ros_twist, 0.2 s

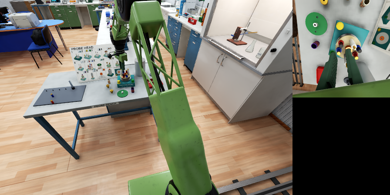R 916 165 158, 0 0 -100, 90 44 0, 21. Base. Camera 20 176 679, 71 -16 -69, -22 -97 0

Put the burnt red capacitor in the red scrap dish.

twist: {linear: {x: 0.000, y: 0.001, z: -0.060}, angular: {x: 0.00, y: 0.00, z: 0.00}}
gripper: {position: 0.021}
cmd_vel: {linear: {x: 0.000, y: 0.000}, angular: {z: 0.00}}
